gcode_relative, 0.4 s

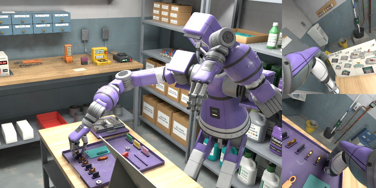R 559 -459 32, 1 0 -100, 94 -35 0, 12, tips 15 28 124, 17 65 126, 6 44 68, -10 40 60. L 569 123 454, 0 0 -100, -100 0 0, 96, tips 15 12 123, 21 -106 124, 4 -106 125, -13 -107 122. Base. Camera 1483 504 834, -78 -52 -35, -57 82 4

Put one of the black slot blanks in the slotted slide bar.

T1 G91 G1 X-11.1 Y-2.1 Z31.0 A0.0 B0.5 C0.0 S0.0
T1 M100 (middle) 0.0 0.1 -3.4
T1 M100 (ring) 0.0 1.0 -1.9
